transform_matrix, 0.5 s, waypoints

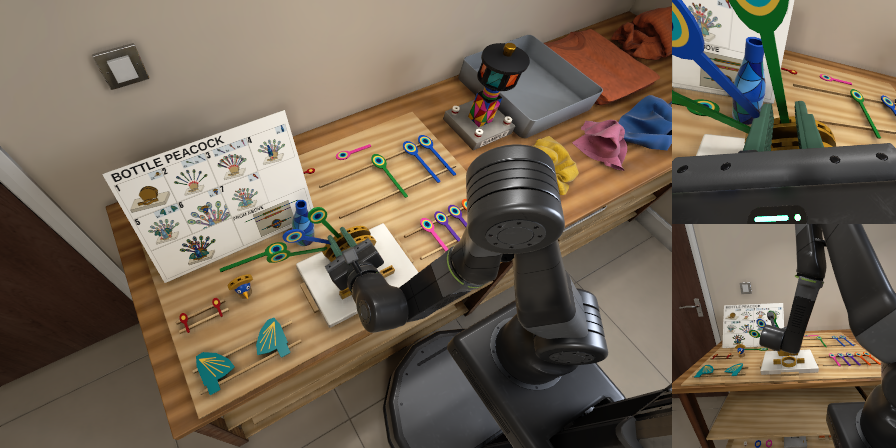R 462 275 147, 94 -12 -31, 0 -94 34, 23. Base. Camera 62 513 944, 46 -27 -85, -48 -88 2
matrix: 0.332 -0.004 0.943 0.462 0.320 -0.940 -0.117 0.275 0.887 0.341 -0.311 0.147; gripper: 0.023
base: 0.000 0.000 0.000

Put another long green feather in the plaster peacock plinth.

matrix: 0.431 -0.068 0.900 0.434 0.433 -0.859 -0.272 0.244 0.792 0.507 -0.341 0.177
